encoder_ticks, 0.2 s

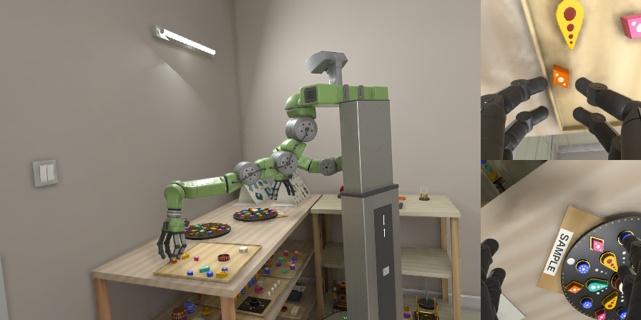R joints -19 -9 72 48 122 145 51, 495 -55 118, 0 0 -100, 0 100 0, 126, tips 18 -74 147, 18 74 147, -18 74 147, -18 -74 147. L joints 68 34 34 20 20 -94 -20, 274 779 41, -7 21 -98, -94 -33 0, 28, tips 18 22 146, 18 -22 147, -18 -21 147, -18 22 146. Torso joints 696. Base. Camera -940 1307 497, 80 -60 -7, -60 -80 -7
1835,1943,2871,2598,3437,3700,2626,126,18,-74,147,18,74,147,-18,74,147,-18,-74,147,2824,2435,2437,2274,2271,982,1822,28,18,22,146,18,-22,147,-18,-21,147,-18,22,146,696,0,0,2048

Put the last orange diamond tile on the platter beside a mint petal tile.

1835,1943,2871,2598,3437,3700,2626,126,18,-74,147,18,74,147,-18,74,147,-18,-74,147,2826,2439,2429,2274,2269,990,1813,28,18,22,146,18,-22,147,-18,-21,147,-18,22,146,696,0,0,2048
